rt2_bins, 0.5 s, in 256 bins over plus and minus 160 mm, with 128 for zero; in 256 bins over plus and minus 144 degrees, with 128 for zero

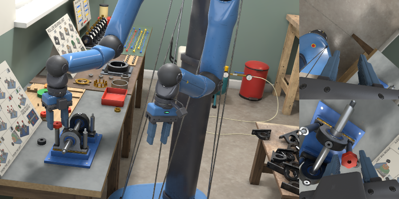R 580 -71 131, 0 0 -100, 100 -9 0, 44. L 419 277 179, 13 2 -99, 94 -32 12, 40. Base. Camera 1267 1032 832, -66 -63 -41, -72 69 9

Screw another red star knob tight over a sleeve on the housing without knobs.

0 127 128 128 128 128 183 136 128 128 128 128 128 128 145 128 128 128
